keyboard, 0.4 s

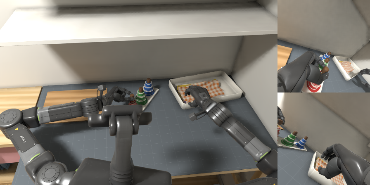R 245 748 792, -19 79 58, -24 -61 75, 30, tips 15 24 124, 21 69 125, 4 69 125, -13 70 122, -28 72 109. L -32 746 803, 92 36 13, 14 -1 -99, 7, tips 15 -31 124, 15 -61 125, 7 -45 62, -10 -43 56, -22 -42 51. Base. Camera 855, 0 67 74, 100 -1 0

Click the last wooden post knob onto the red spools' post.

R> x1 L> d2 f3 x7
